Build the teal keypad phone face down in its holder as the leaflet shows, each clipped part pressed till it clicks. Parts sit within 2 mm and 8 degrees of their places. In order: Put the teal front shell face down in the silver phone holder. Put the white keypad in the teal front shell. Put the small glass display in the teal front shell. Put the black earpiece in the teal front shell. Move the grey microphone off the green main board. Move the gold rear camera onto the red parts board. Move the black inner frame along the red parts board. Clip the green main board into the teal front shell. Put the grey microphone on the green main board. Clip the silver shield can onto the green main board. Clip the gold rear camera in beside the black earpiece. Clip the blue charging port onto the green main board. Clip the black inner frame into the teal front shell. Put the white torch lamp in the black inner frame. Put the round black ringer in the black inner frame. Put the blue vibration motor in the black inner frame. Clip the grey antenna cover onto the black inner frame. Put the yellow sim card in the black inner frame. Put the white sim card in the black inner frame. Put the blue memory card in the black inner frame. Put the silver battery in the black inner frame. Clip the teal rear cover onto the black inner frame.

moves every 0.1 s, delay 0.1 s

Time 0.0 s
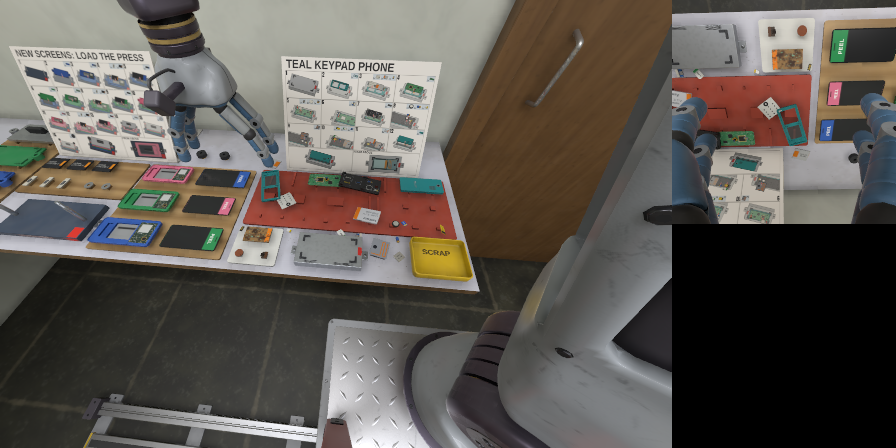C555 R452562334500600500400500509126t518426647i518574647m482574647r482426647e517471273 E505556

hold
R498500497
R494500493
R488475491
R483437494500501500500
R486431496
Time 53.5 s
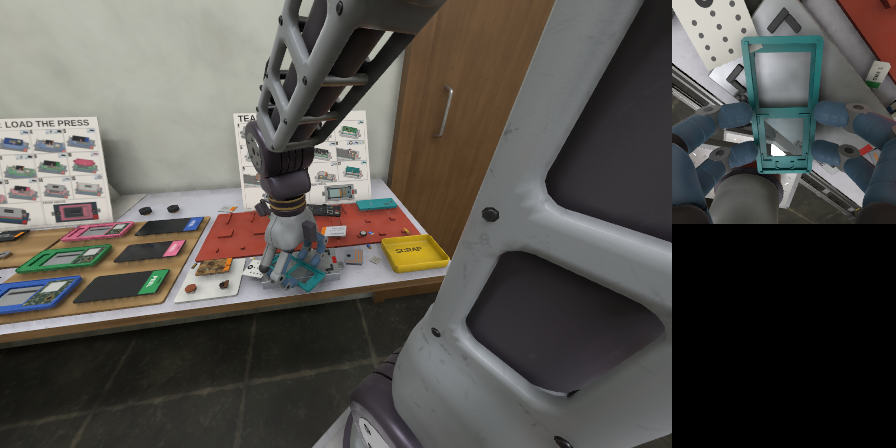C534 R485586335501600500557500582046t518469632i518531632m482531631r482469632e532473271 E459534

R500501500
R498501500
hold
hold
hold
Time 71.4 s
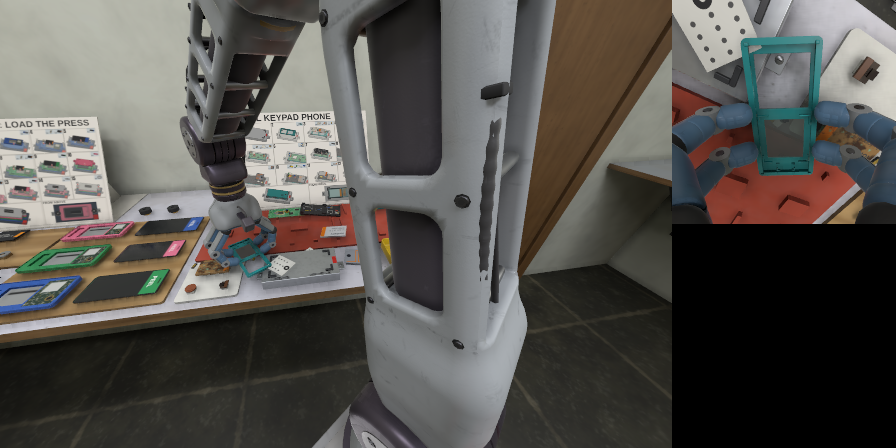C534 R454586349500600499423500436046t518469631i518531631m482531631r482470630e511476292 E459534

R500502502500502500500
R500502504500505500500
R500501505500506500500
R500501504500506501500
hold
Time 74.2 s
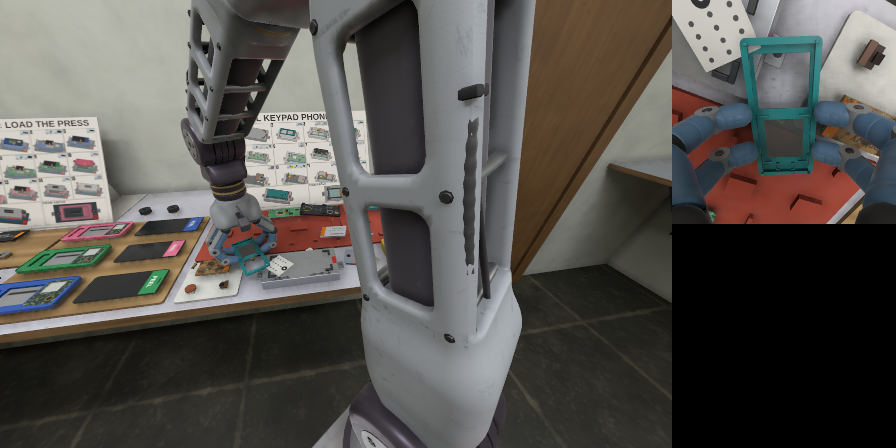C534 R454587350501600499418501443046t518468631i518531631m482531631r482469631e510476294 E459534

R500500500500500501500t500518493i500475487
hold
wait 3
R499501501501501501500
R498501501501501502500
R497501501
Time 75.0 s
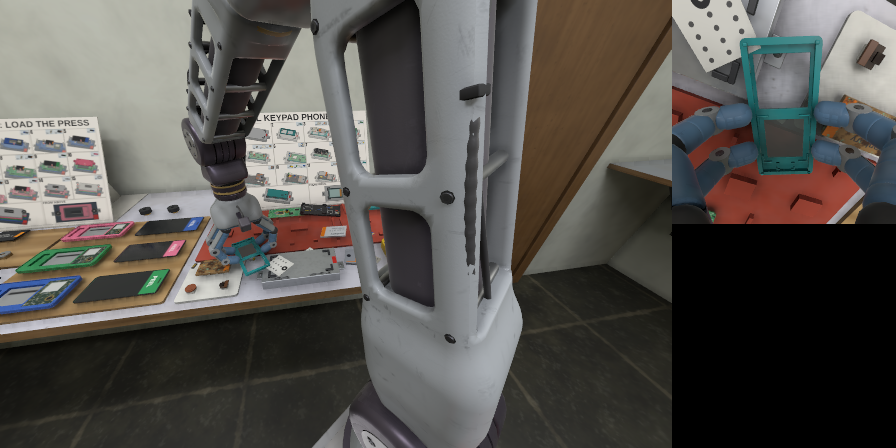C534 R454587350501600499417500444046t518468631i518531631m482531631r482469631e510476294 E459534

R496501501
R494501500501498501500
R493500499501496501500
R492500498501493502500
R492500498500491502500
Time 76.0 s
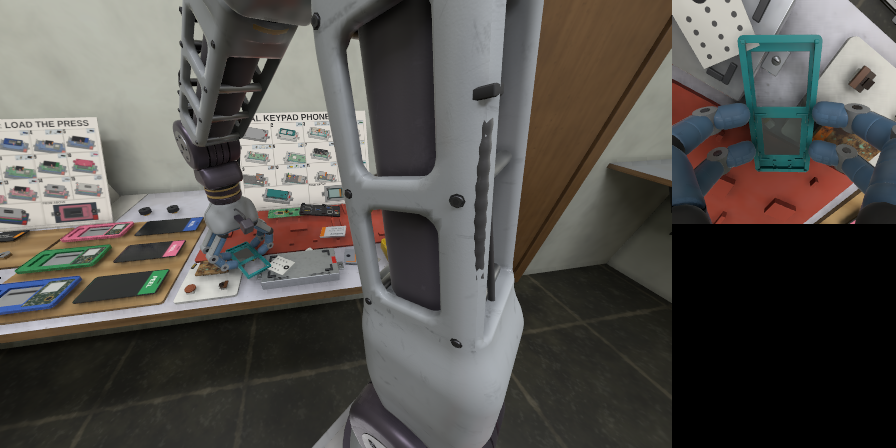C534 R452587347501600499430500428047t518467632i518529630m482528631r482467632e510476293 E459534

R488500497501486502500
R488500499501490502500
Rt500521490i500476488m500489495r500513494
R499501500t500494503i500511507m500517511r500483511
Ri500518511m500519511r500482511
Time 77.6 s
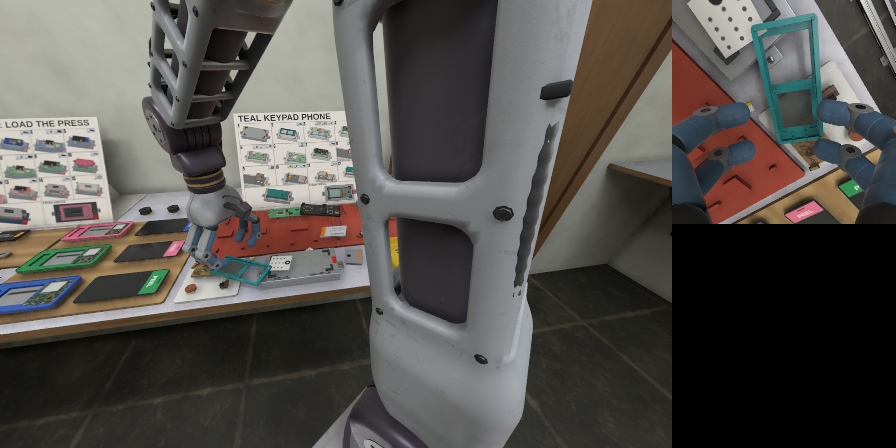C534 R450578341503600500457501410054t518465635i518535636m482535635r482465635e514475287 E459534

hold
hold
R500500500500500500500
hold
Rt500498501i500502501m500501501r500499501
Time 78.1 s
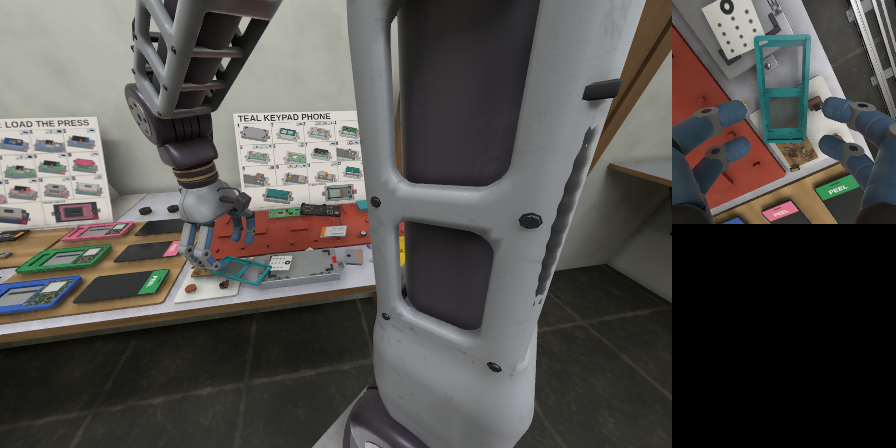C534 R451575338506600499467501406060t518463639i518539639m482539639r482461639e515474286 E459534

Rt500489506i500510505m500509505r500491505
Rt500477509i500518508m500518508r500479508
Rt500470506i500525506m500525506r500472506
Rt501480503i500521503m500522503r500476502
Ri500516499m500516499
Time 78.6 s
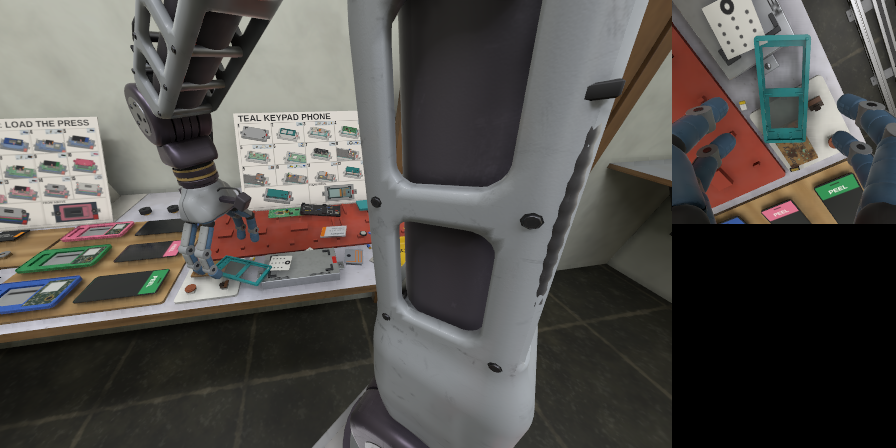C534 R451575338506600499467501406103t518439647i518558647m482558647r482440647e515474286 E459534

Rt500494499
Rt500495499
Rt500497499i500502500m500502500
R500501500t500505500i500498500m500497500r500502500
R500504500t500511500i500493500m500493500r500506500
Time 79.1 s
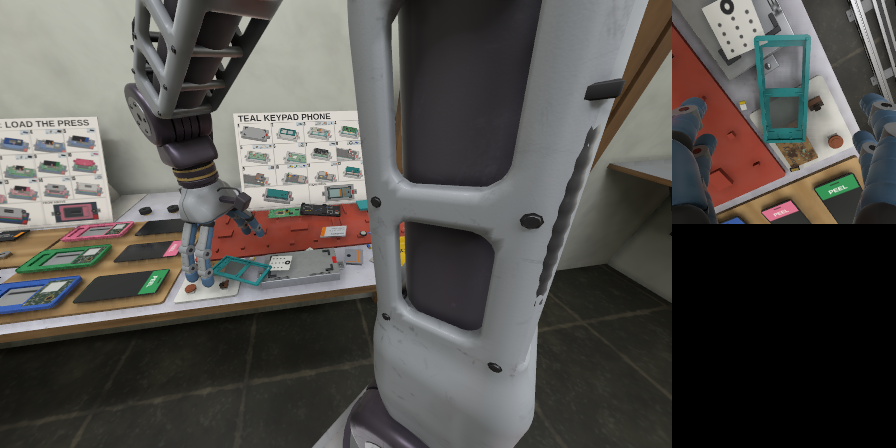C534 R451575338506600499467501406126t518426647i518574646m482574646r482426647e515474286 E459534

R500508500t500512500i500490500m500490500r500508500
R500509500t500510500i500490500m500490500r500510500
R500509500t500507500i500490500m500490500r500510500
R500507500t500505500i500490500m500490500r500510500
R500505500t500504500i500489500m500489500r500511500
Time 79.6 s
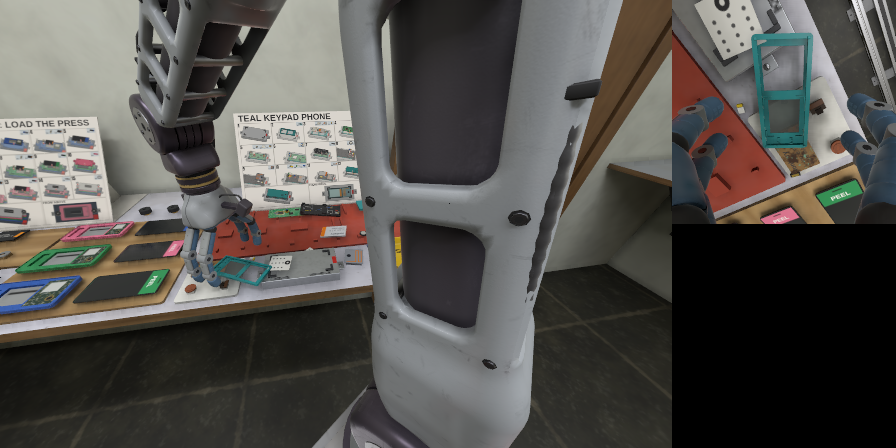C534 R451578338506600499467501406103t518442647i518560647m482560647r482439647e514475287 E459534

Rt500505500i500489500m500489500r500511500
Rt500506500i500489500m500489500r500511500
Rt500507500i500489500m500489500r500511500
Rt500507500i500495500m500495500r500505500
Rt500508500i500495500m500496500r500505500
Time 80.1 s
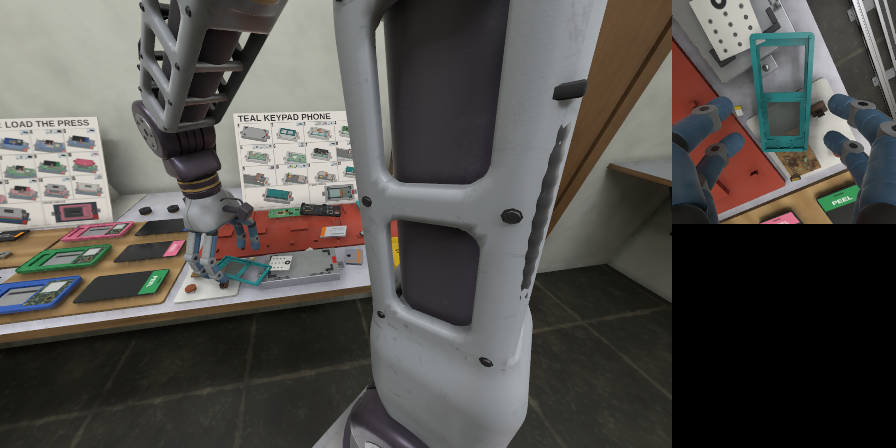C534 R451580338506600499467501406078t518450647i518544647m482544646r482455647e513475287 E459534

Rt500508500
Rt500503500i500488499m500488499r500511499
Rt500499500i500499500m500499500r500501500
Rt500502499r500499500
R500502500
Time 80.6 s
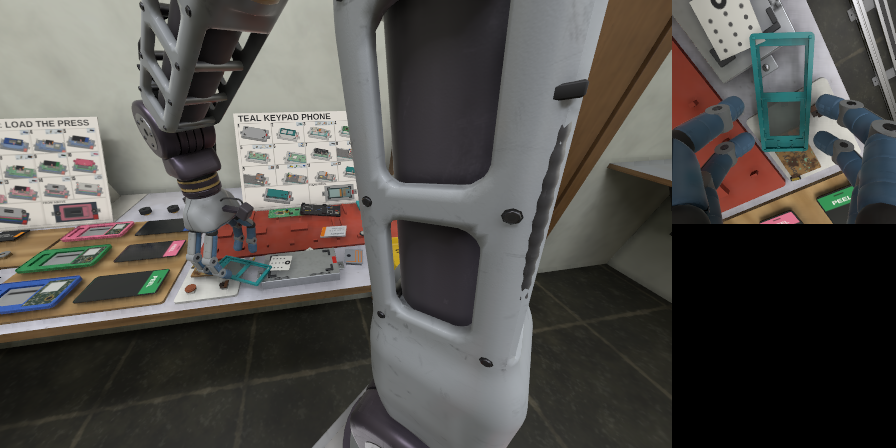C534 R451580338506600499467501406060t518458647i518535646m482535646r482464646e513475287 E459534

R500504500
R500506500
R500506500
R500506500499500500500
R500506499
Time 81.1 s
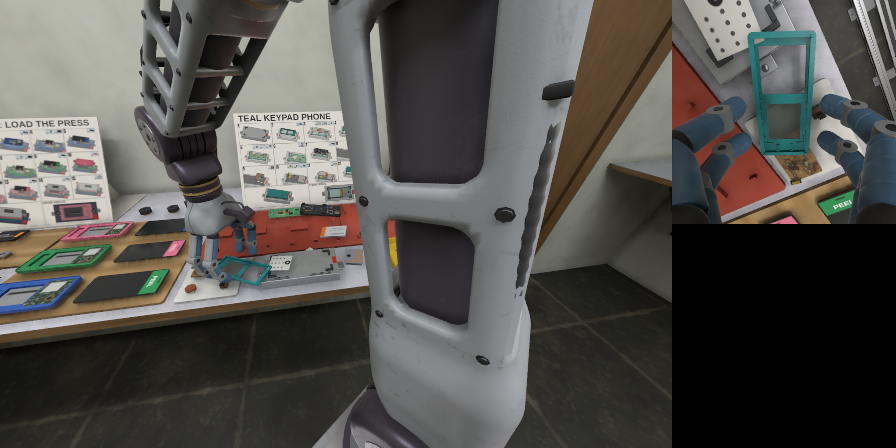C534 R451582338506600499467501406062t518461646i518539647m482539646r482461647e513475288 E459534

R500506500
R500506500
R500506500
R500506500
R500504500
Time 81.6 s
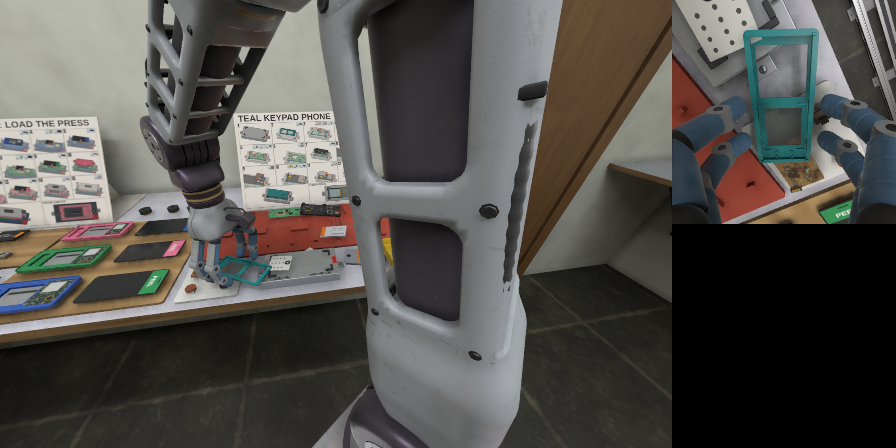C534 R451585338506600498467500406062t518461646i518539647m482539646r482461647e511475289 E459534

R500502500
hold
Rt500503500i500497500m500497500r500503500
Rt500506500i500493500m500493500r500507500
Rt500509500i500495500m500490500r500510500
Rt500505500i500495500m500495500r500505500
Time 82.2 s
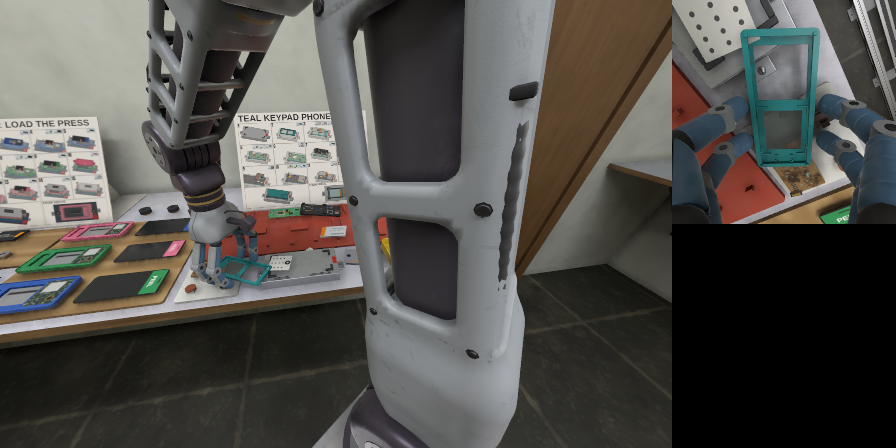C534 R451586338506600498467500406057t518464646i518536647m482537646r482463647e511476289 E459534

Rt500500501i500499500m500499500r500501500
Rt500504499i500491498m500491498r500508498
Rt500510497i500483496m500483496r500516496
Rt500515496i500478494m500478494r500522494
Ri500480495m500479495
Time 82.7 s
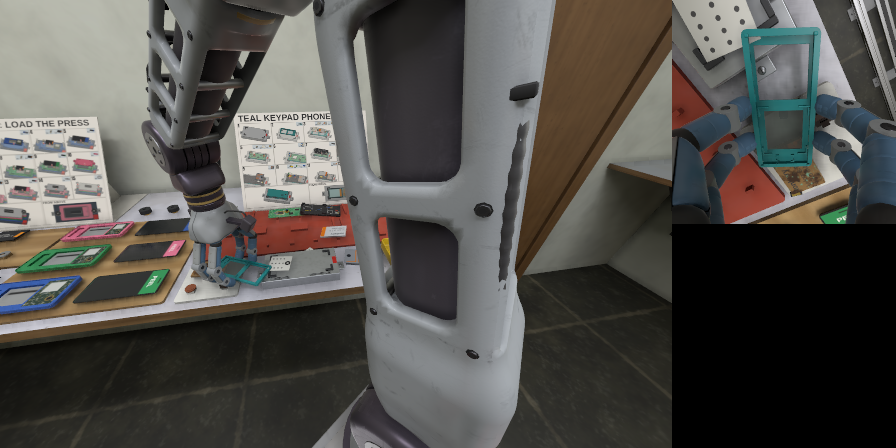C534 R451586338506600498467500406050t518467646i518533646m482533646r482467646e511475289 E459534

hold
hold
R500498500
R500496500500500501500
R500493500501500504500
R501492501502501506500
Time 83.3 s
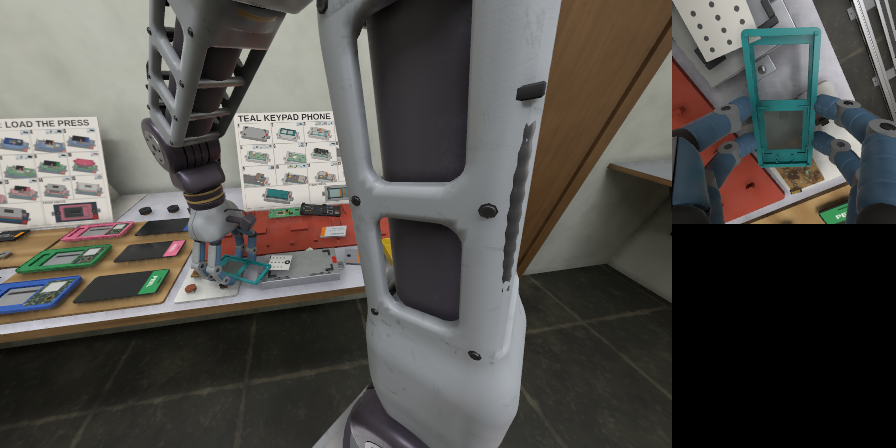C534 R451585338505600498467500406049t518468646i518532646m482532646r482468646e511475289 E459534

R502494506502507504500
R503498511500515502500
R503501514500519500500
R503500515500520500500
R503500515500520500500
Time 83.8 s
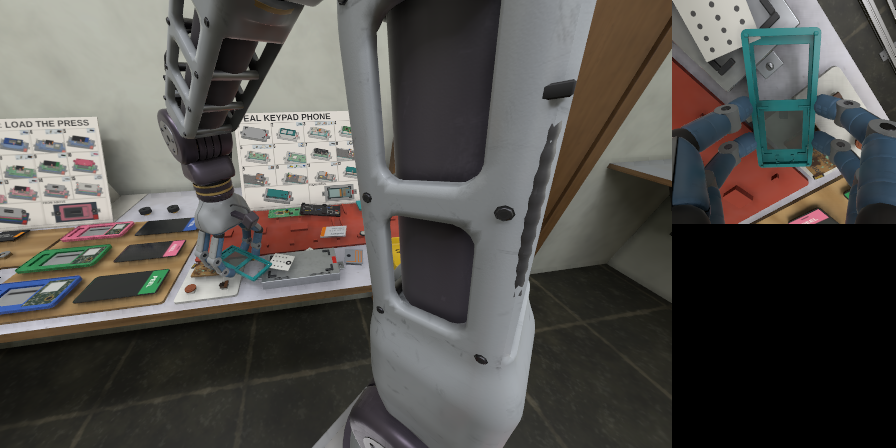C534 R452583342500600500449500414049t518468646i518532646m482532646r482468646e514475288 E459534

R503500515500520500500
R503501515500519500500
R503501514500518500500
R502500509500512500500
hold
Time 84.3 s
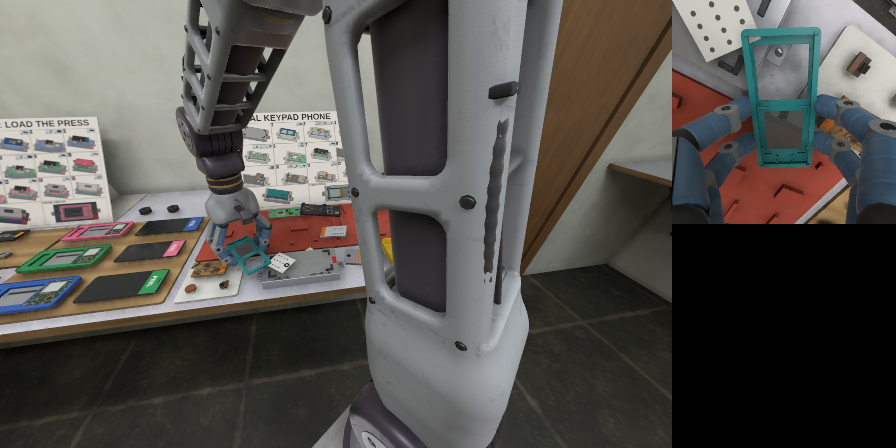C534 R453583350499600499424499436049t518468646i518532646m482532646r482468646e512476292 E459534

hold
hold
R500501501500501500500t500522494i500469491m500469490r500532490
R501502503500504500500t500529490i500460484m500459483r500541483
R501503503500505500500t500529489i500459483r500542482
R501504502m500458482
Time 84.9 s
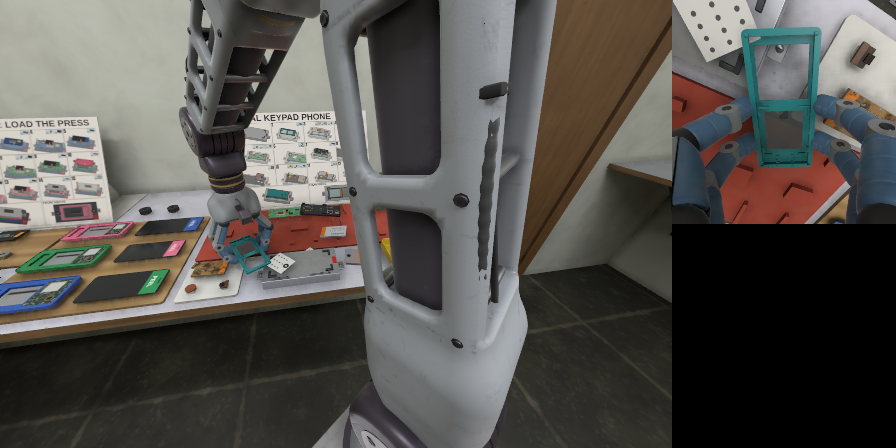C534 R453584351499600499420499440047t518468646i518532646m482532646r482468646e512476292 E459534

R500505500
R500504500
R500503500
R500502500
R500502500
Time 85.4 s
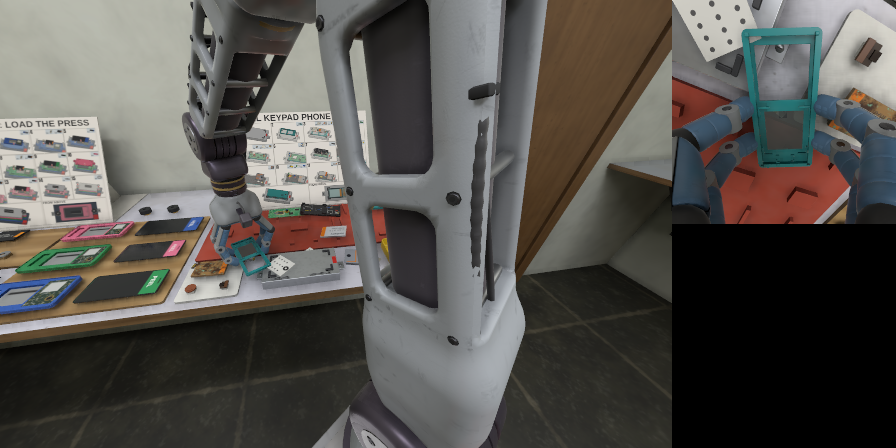C534 R453585351499600499419499441047t518469646i518532646m482532646r482469646e511476293 E459534

R499501501
R499501501500501500500
R499500501
R499500500500501500500
hold
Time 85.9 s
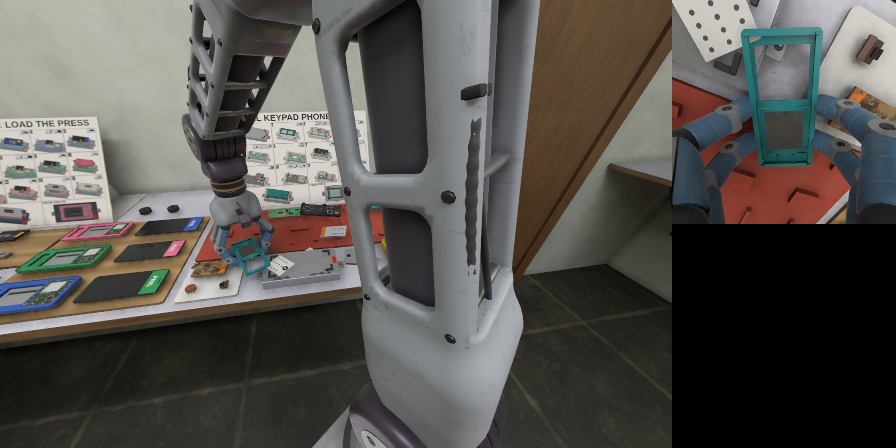C534 R453586351500600499419499441047t518469646i518532646m482532646r482469646e510476294 E459534

R500500500
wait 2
R500500502500503501500
R501500503500506501500
R502500504500508500500
R502500504500508500500
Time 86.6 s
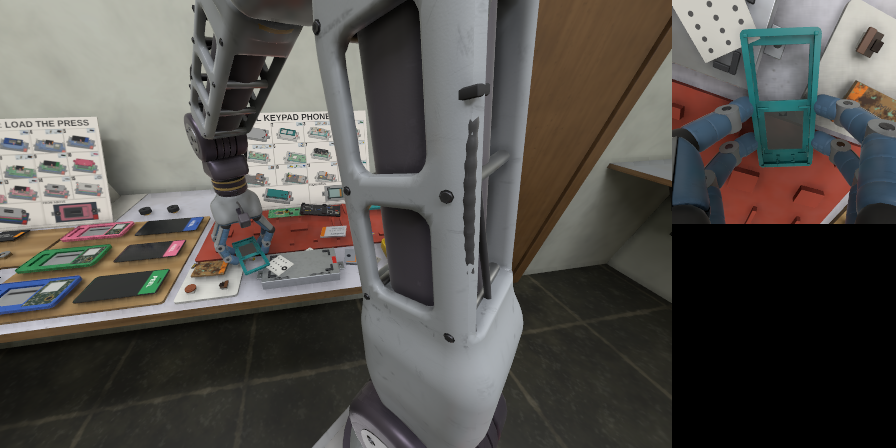C534 R453586352499600499416499446047t518468646i518532646m482532646r482469646e510476294 E459534

R503501504500508500500
R503500503500508500500
R503500503500508500500
R504500503500508500500r500539483
R503500503501507500500
